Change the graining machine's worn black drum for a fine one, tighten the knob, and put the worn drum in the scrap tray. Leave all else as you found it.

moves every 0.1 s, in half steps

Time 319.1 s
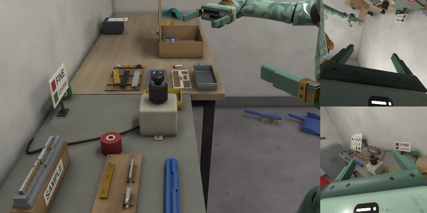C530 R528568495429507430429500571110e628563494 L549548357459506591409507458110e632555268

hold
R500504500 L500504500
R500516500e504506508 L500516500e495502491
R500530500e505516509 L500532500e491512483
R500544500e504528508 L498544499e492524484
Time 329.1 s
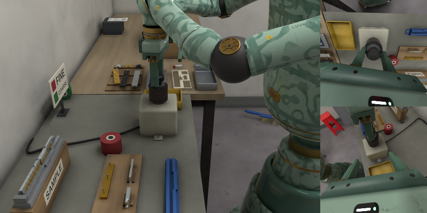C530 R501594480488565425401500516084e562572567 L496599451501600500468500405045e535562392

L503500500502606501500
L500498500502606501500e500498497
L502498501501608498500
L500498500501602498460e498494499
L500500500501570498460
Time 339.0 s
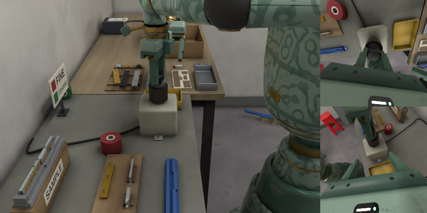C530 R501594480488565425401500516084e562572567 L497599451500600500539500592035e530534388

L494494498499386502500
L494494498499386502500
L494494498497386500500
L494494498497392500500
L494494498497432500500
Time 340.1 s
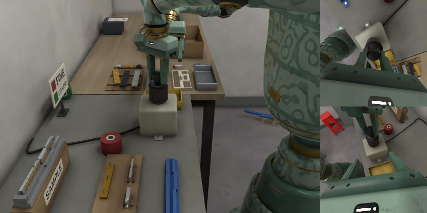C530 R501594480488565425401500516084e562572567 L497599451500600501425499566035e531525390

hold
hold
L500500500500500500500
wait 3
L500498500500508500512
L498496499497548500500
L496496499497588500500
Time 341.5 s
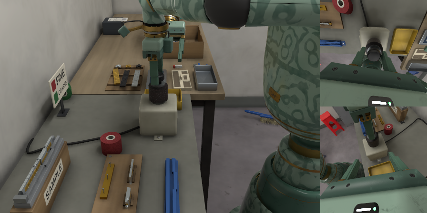C530 R501594479488565425401500516084e562572567 L496599451500600500531500595047e530534388

L503500500501610498500
L503500500501612498500
L500500500500612500500
L500500500500612500500
L503500500501612498500
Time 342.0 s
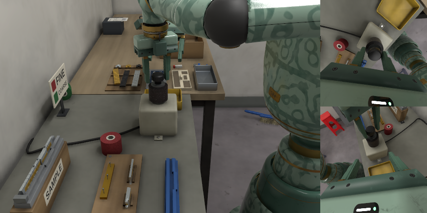C530 R500594480488565425401500516084e562572567 L496599451500600500597500523047e530542387

L503500500501612498500
L501500498502610501500
L502500501502612501500
L502500501500612500500
L502500501501612498500
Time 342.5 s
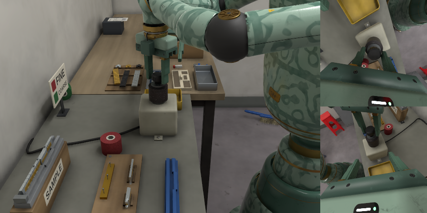C530 R501594479488565425401500516084e562572567 L496598451500600500569500428047e531549388

L501500498501610498500
L501500498500610500500
L501500498502612501500
L502500501503612500500
L500500500501612498500
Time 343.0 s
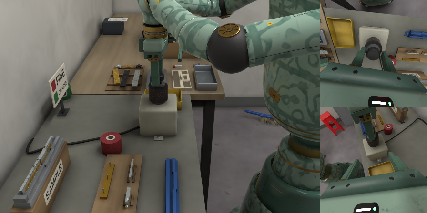C530 R501594480488565425401500516084e562572567 L496599451500600500474500404047e533556389

L500500500500612500500
L503500500500612500500
L503498500501612498500
L502500501501606498460
L500500500503572500460
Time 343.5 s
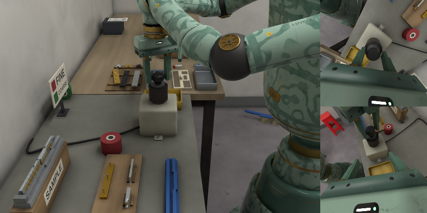C530 R501594479488565425401500516084e562572567 L496598451500600500407500463047e534561392

L500500500500530500462
L500500497499468502500
L500500497499414502500
L498500499499390502500
L500498497499384502500
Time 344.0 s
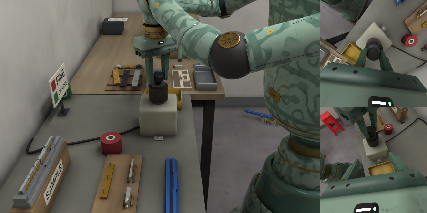C530 R501594479488565425401500516084e562572567 L496599451501600501420501440035e534559391

L500498497496384502500
L500498497496386502500e494480495
L500498497496386502500
L498498499496386502500
L498498499494386501500
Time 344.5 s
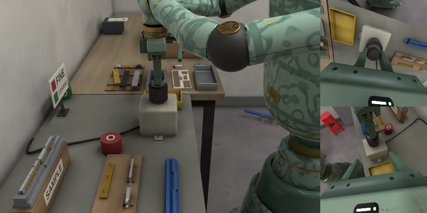C530 R501594479488565425401500516084e562572567 L496599451500600502513502401035e532553388

L498498499494386501500
L498498499496386499500
L498498499496386499500
L497498498496386499500
L497496498496388499500
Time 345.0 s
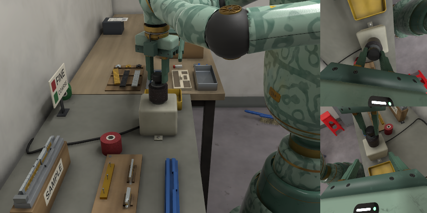C530 R501594479488565425401500516084e562572567 L497599451499600501592501462035e531546386

L497496498497386498500
L497496498498386499500
L496496499498386499500
L496496499498388499500
L496496499498386499500
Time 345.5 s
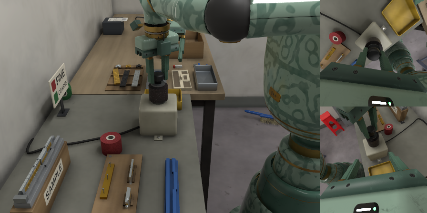C530 R501594479488565425401500516084e562572567 L497599451500600500580500561035e530538387

L496496499498386499500
L496496499498386499500
L496494499499386502500
L494494498499386502500
L494494498499388502500
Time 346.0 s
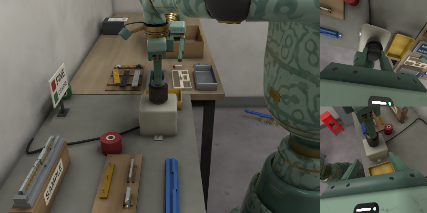C530 R501594479488565425401500516084e562572567 L497599451501600501487499599035e530530388

L494494498497386500500
L494494498497394500500
L494494498497432500500
hold
L494494498497496500500
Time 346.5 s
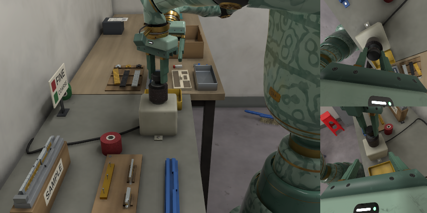C530 R501594480488564425401500516084e562572567 L497599451500600501425499566035e531525390

hold
L500500500500500500500
hold
hold
hold
L500500500500500500500
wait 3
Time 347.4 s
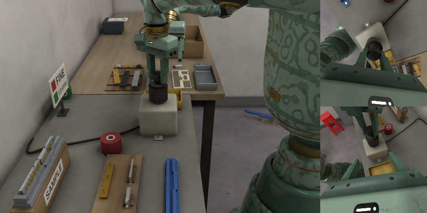C530 R501594480488565425401500516084e562572567 L497599451500600501424499565035e531525390

L500498500500508500511
L498496499497548500500
L494496498497590500500
L497498498500610500500
L501498498500610500500
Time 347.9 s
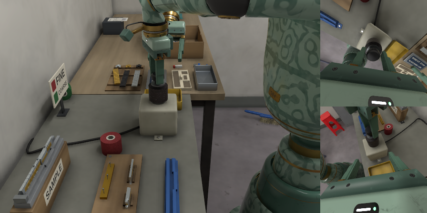C530 R500594480488565425401500516084e562572567 L496598451500600500479500598046e530529389

L503500500500610500500
L500500500500612500500
L500500500501612498500
L501500498501612498500
L503500500500612500500
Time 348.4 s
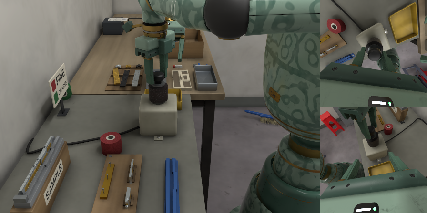C530 R500594479488565425401500516084e562572567 L496598451500600500573500568046e530538387

L503500500500610500500
L502500501501612498500
L500502500501612498500
L503500500500612500500
L503500500502612501500
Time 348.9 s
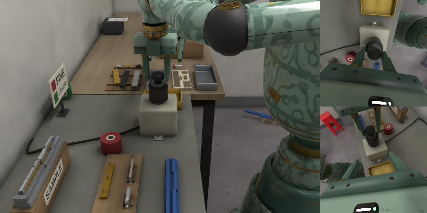C530 R500594479488565425401500516084e562572567 L496598451500600500596500471046e530545387

L502500501503610500500
L500500500500610500500
L500500500500612500500
L503500500501612498500
L503500500501610498500
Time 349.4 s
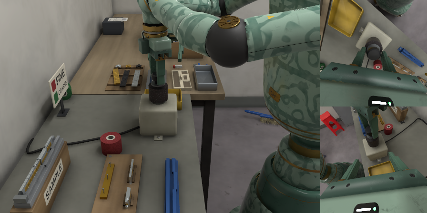C530 R501594480488565425401500516084e562572567 L496598451501600500525500403046e532552389

L500500500502612501500
L500500500502612501500
L503500500501612498500
L503500500501612498500
L502500501501610498500
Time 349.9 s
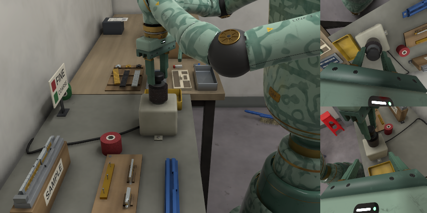C530 R500594480488565425401500516084e562572567 L496598451500600500429500429046e533558390

L500498500503610500500
L500500500503606500460
L502500501500574500460
L502500501500530500460
L498498499499468502500
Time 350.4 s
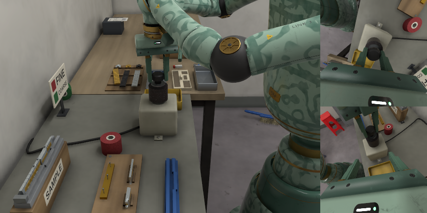C530 R501594480488565425401500516084e562572567 L496598451501600500402501482035e535562393

L498498499499414502500
L498498499499390502500
L500498497498386503500
L500498497496386502500e493480492
L500498497496384502500
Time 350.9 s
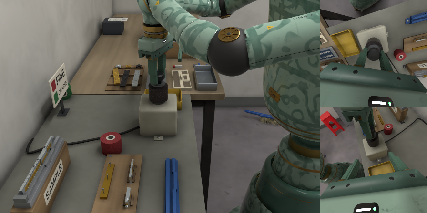C530 R500594480488565425401500516084e562572567 L496598451501600501451501413035e533557390

L498498499496384502500
L498498499494386501500
L498498499494386501500
L497498498494386501500
L497496498496386499500
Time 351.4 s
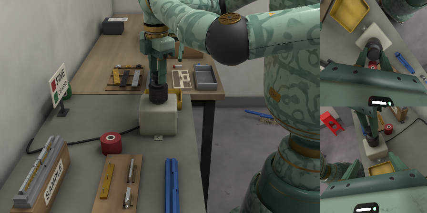C530 R501594479488565425401500516084e562572567 L496598451500600501552501415035e531550387

L497496498496388499500
L497496498496386499500
L497496498496386499500
L497496498496386499500
L497496498498386499500
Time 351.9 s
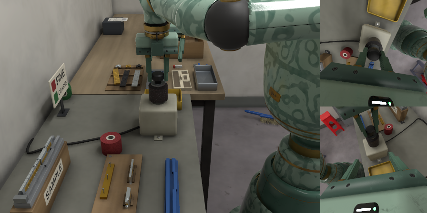C530 R501594480488565425401500516084e562572567 L497598451500600500599500513035e530543387

L497496498498386499500
L496496499498386499500
L496496499498386499500
L496494499498386499500
L496494499499386502500
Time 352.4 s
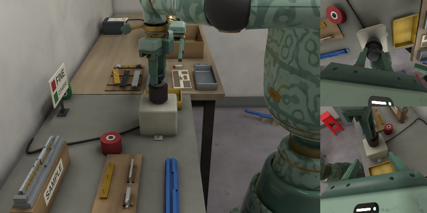C530 R501594480488565425401500516084e562572567 L497599451501600500538500592035e530535387

L496494499499386502500
L494494498499388502500
L494494498499388502500
L494494498497386500500
L494494498497392500500
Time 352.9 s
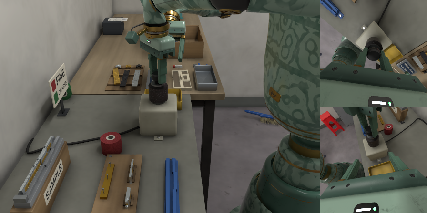C530 R501594479488565425401500516084e562572567 L497599451501600501440499580035e530527389

L494494498497432500500
L494494498497476500500
L494494498497496500500
hold
L500500500500500500500
hold
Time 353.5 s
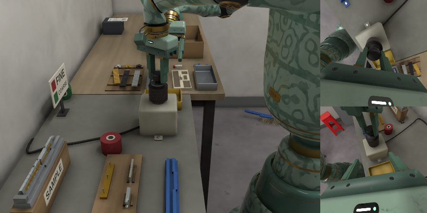C530 R501594480488564425401500516084e562572567 L497599451500600501425499566035e531524390

hold
hold
L500500500500500500500
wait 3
L500498500500508500511
L498496499497548500500
L496496499497590500500
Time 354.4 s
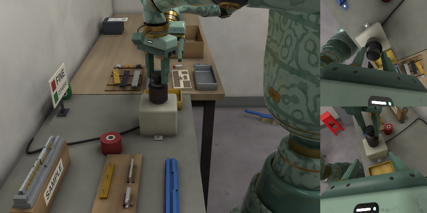C530 R500594479488565425401500516084e562572567 L497598451500600500434500575046e531525390

L497498498500608500500
L500498497501610498500
L501500498500612500500
L500500500500612500500
L502500501500612500500
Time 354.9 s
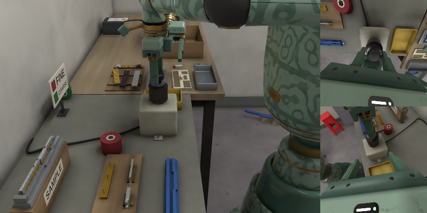C530 R501594479488565425401500516084e562572567 L496598451500600500530500595046e530534388

L503500500501610498500
L503500500501610498500
L501500498500612500500
L500500500500612500500
L502500501500610500500
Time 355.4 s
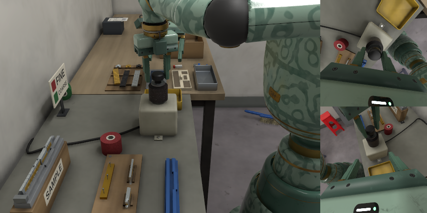C530 R500594480488565425401500516084e562572567 L496598451500600500595500532046e530542387

L503500500501610498500
L503500500503612500500
L500500500503612500500
L500500500500612500500
L502500501500612500500
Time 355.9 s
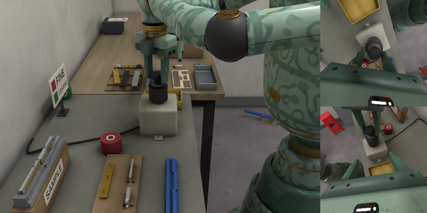C530 R500594479488565425401500516084e562572567 L496598451500600500577500436046e531549388

L503500500500612500500
L501500498503612500500
L501500498503612500500
L502500501500612500500
L502500501500610500500
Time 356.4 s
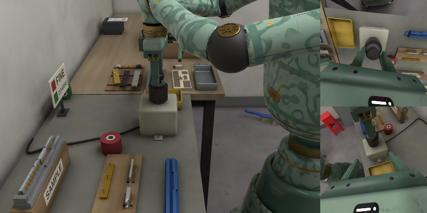C530 R500594479488565425401500516084e562572567 L496598451500600500473500404046e533555390

L502500501501610498500
L503500500501612498500
L500500500503612500500
L500500500503606500460
L502500501500574500460
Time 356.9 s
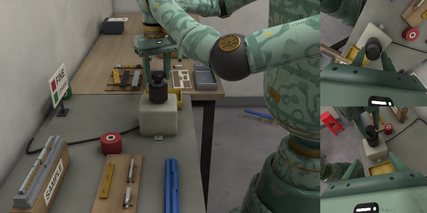C530 R501594480488565425401500516084e562572567 L496598451500600500404500472046e535561392

L502498501500530500460
L498498499499466502490
L498498499499414502490
L498498499499390502490
L498498499498386503500e493480489
